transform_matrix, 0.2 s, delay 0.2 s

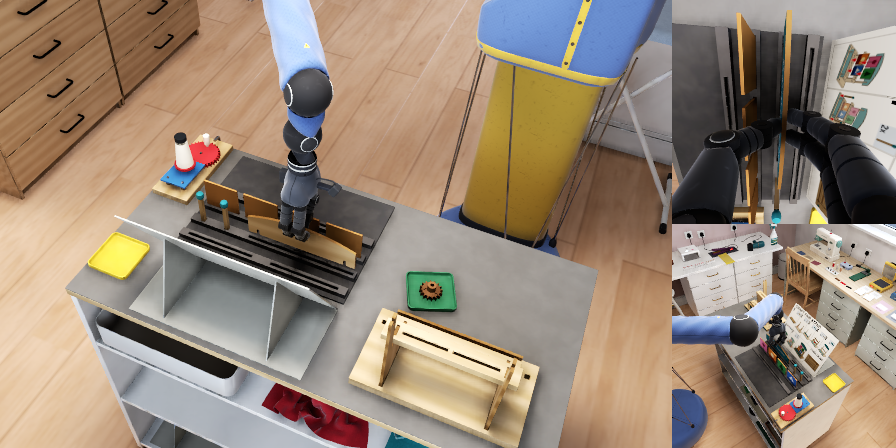R 830 -347 972, 4 0 -100, 100 4 4, 0, tips 0 -12 176, 15 10 178, -15 10 177. Base. Camera 1704 128 2095, -61 -27 -74, -44 90 3
matrix: -0.036 0.998 0.043 0.830 0.999 0.036 0.003 -0.347 0.002 0.043 -0.999 0.972; gripper: 0.000; thumb: 0.000 -0.012 0.176; index: 0.015 0.010 0.178; middle: -0.015 0.010 0.177
base: 0.000 0.000 0.000

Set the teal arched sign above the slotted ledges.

matrix: -0.037 0.999 0.039 0.863 0.999 0.037 0.001 -0.284 0.000 0.039 -0.999 1.025; thumb: 0.000 0.007 0.166; index: 0.015 -0.006 0.171; middle: -0.015 -0.004 0.171
